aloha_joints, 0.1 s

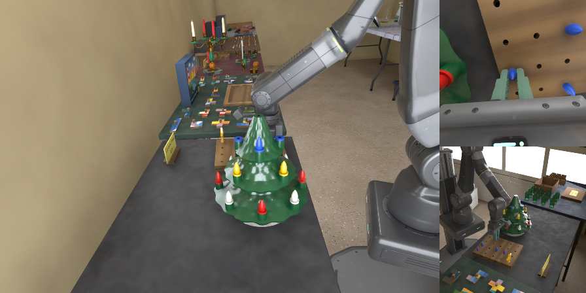R joints -7 29 99 0 52 -9, 481 -15 39, 0 0 -100, 28 -96 0, 13. Torso joints 301. Base. Camera 300 649 478, 40 -77 -50, -90 -42 -9
[-0.120, 0.499, 1.732, -0.005, 0.910, -0.165, 0.12, 0.301, 0.000, 0.000, 0.000]

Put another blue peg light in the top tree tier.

[-0.121, 0.471, 1.718, -0.005, 0.952, -0.165, 0.00, 0.301, 0.000, 0.000, 0.000]
